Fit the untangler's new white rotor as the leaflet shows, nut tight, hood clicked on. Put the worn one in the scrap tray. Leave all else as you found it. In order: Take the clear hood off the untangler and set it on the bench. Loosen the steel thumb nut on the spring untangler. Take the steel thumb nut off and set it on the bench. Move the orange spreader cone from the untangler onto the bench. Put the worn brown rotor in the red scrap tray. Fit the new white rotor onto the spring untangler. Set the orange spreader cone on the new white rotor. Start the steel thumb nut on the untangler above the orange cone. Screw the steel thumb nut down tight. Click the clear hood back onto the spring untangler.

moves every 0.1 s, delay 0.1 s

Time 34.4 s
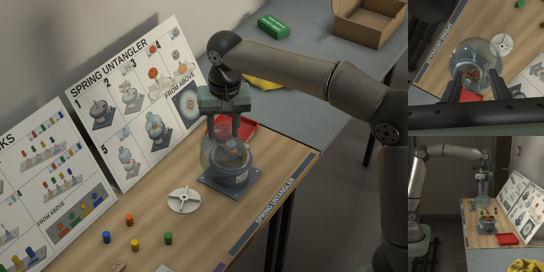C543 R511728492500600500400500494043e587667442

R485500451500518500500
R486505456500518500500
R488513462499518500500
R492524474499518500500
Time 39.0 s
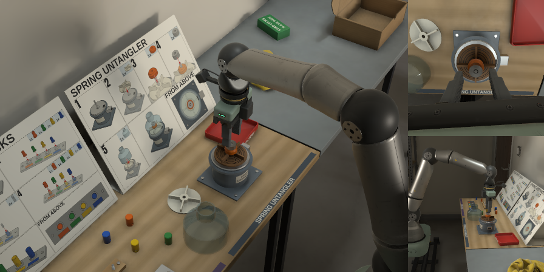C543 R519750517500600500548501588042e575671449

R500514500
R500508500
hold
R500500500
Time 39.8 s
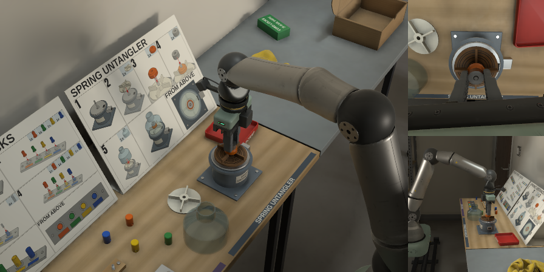C543 R519754517500600500548500588024e574671449

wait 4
R500500500500491500500
R500500500501481500500
R500500500500466500500
R500500500500452500500
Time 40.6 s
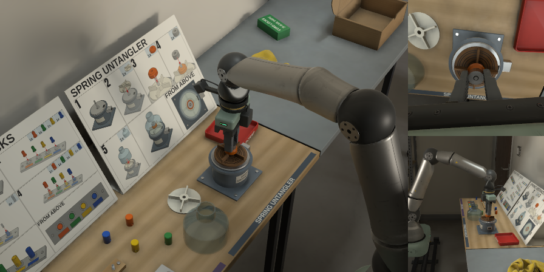C543 R519754517500600500521500598023e575671450

R500500500500446500500
R500500500500445500500
R500500500500446500500
R500500500500446500500
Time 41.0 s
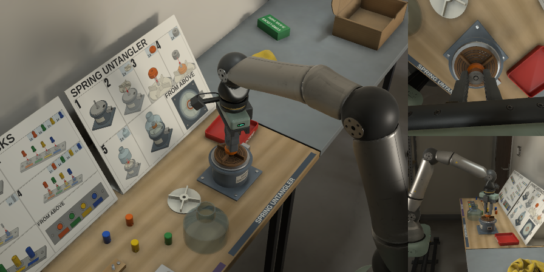C543 R519754517500600500442500581023e577671451

R500500499500445500500
R500500499500446500500
R500500499500446500500
R500500499500446500500
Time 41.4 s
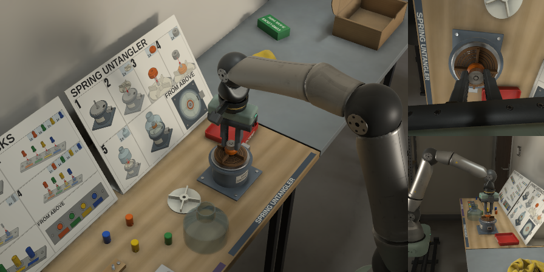C543 R519754517500600500402500522023e579671453

R500500499500446500500
R500500499500445500500
R500500499500445500500
R500501499500446500500
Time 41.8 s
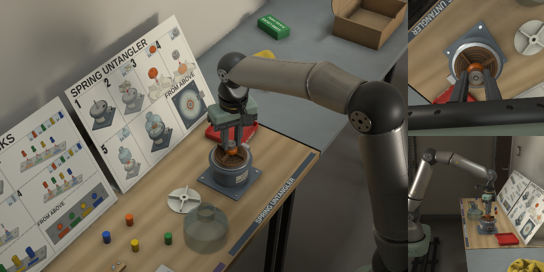C543 R519754517500600500425500433023e580671455

R500501499500446500500
R500501499500446500500
R500501499500446500500
R500501500500446500500
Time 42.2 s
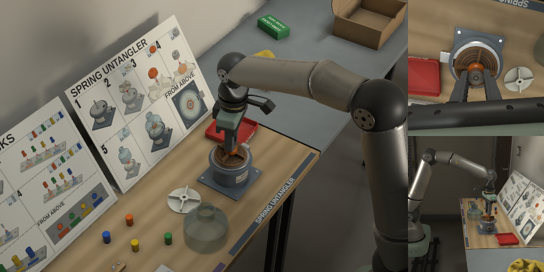C543 R519754517500600500499500400023e582670456

R500501500500445500500
R500501500500445500500
R500501500500446500500
R500501500500446500500
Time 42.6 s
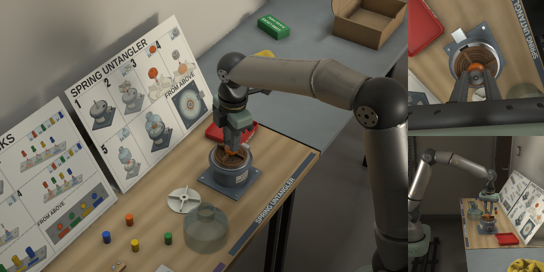C543 R519754517500600500566500425023e583671457

R500501500500446500500
R500501500500446500500
R500501500500446500500
R500501500500449500511
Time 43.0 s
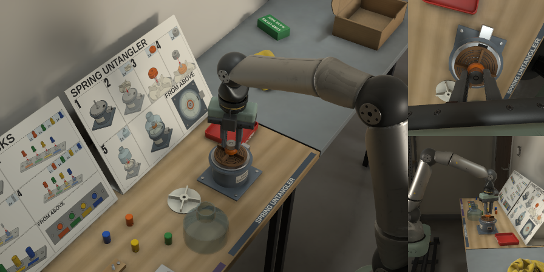C543 R519754517500600500600500499023e585671459

R500501500500469500500
R500501500500490500500
hold
R500500500
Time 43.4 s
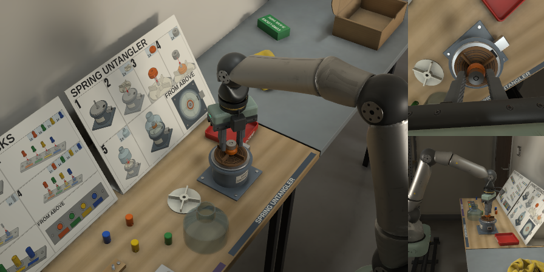C543 R519754517500600500593500536034e585671459

hold
R500500500500500500500
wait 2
R500500500500523500500
R500500500500546500500
R500500500500554500500
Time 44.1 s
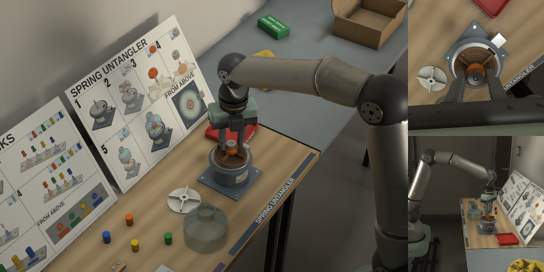C543 R519754517500600500600500502034e584671459

R500500500500554500500
R500499500500554500500
R500499500500554500500
R500500500500554500500
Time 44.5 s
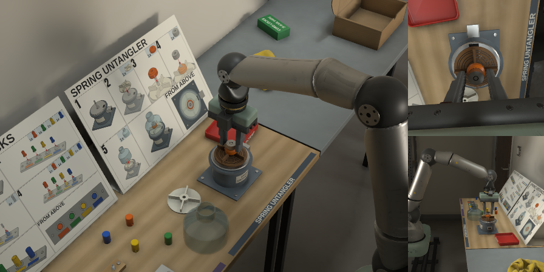C543 R519754517500600500561500421034e583670457

R500500500500554500500
R500500500500554500500
R500500500500554500500
R500500500500554500500
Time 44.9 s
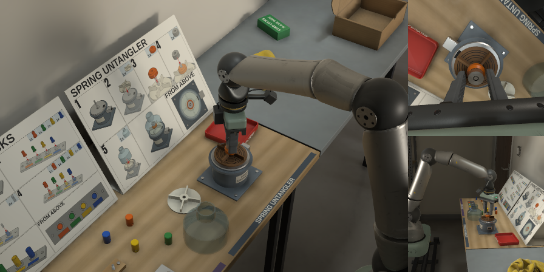C543 R519754517500600500492500400034e582670456

R500500500500554500500
R500501500500554500500
R500501500500554500500
R500500500500554500500
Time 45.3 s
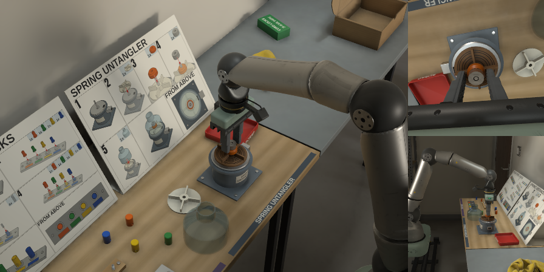C543 R519754517500600500415500447034e580671455

R500500499500554500500
R500500500500554500500
R500500500500554501500
R500500500500554501500
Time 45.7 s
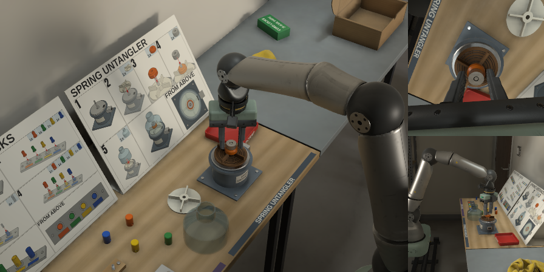C543 R519754517500600500402500518034e579671453

R500500500500554500500
R500500500500554500500
R500500500500554500500
R500500500500554500500
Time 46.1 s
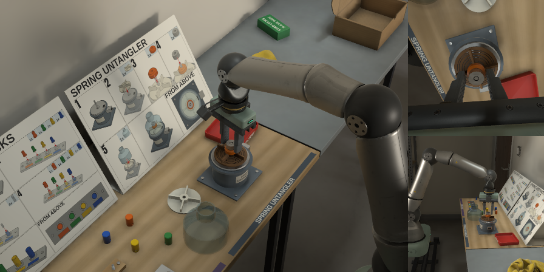C543 R520754517500600500447500585034e578671452

R500500500500554500500
R500500500500554500500
R500500500500551500500
R500500500500531500500
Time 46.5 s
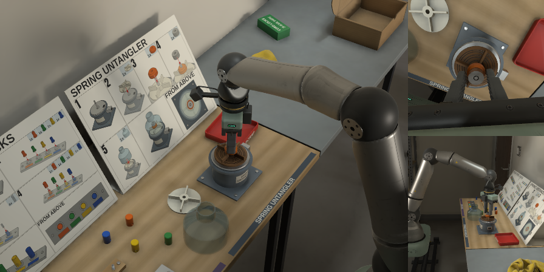C543 R519754517500600500525500597034e576671450

R500500500500510500500
hold
hold
R500499500500491500466
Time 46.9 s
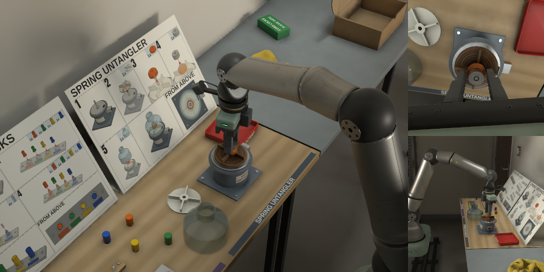C543 R519754517500600500534500594034e575671450

R500498500500481500500
R500499500500467501500
R500499500500454501500
R500499500500448500500
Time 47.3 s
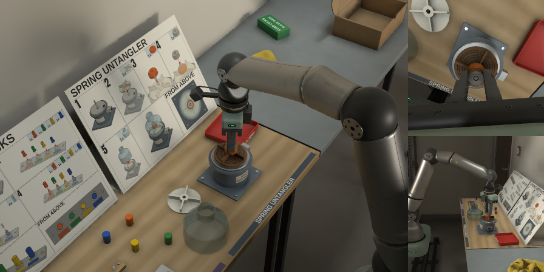C543 R519754517500600500486500599023e577671451

R500499500500447500500
R500499500500447500500
R500499500500447500500
R500499500500448500500
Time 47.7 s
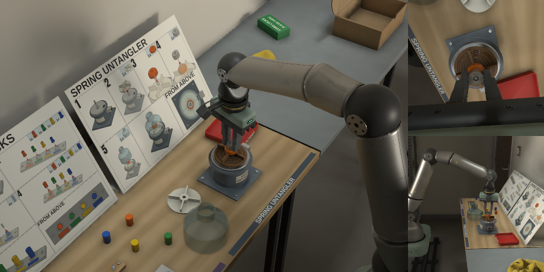C543 R519754517500600500418500557023e578671453

R500499500500448500500
R500499500500447500500
R500499500500447500500
R500499500500447500500
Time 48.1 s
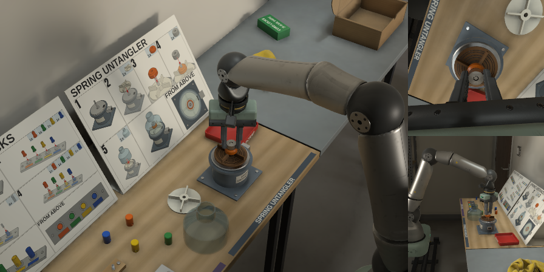C543 R519754517500600500402500480023e580671454

R500499500500448500500
R500499500500448500500
R500499500500447500500
R500499500500447500500
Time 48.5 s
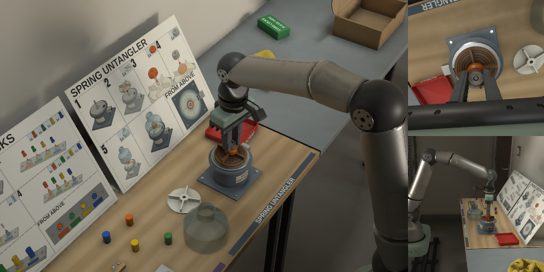C543 R519754517500600500447500415023e581671456

R500499500500448500500
R500499500500448500500
R500499500500447500500
R500499500500447500500
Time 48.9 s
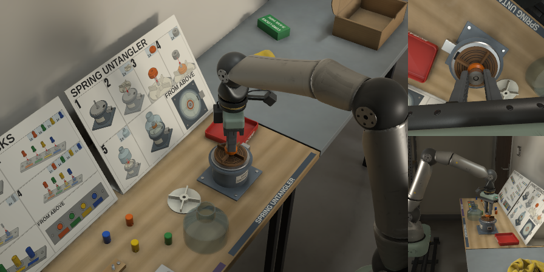C543 R519754517500600500525500403023e583671457

R500499500500447500500
R500500500500447500500
R500500500500448500500
R500500500500448500500
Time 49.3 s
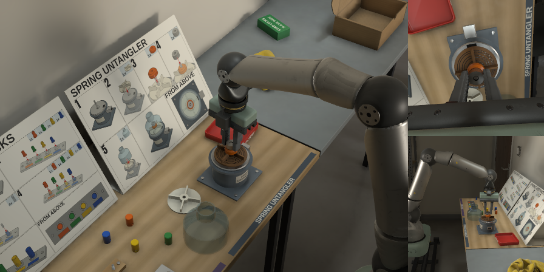C543 R519754517500600500592500460023e584670458

R500500500500447500500
R500500500500447500500
R500500500500451500511
R500500500500470500500
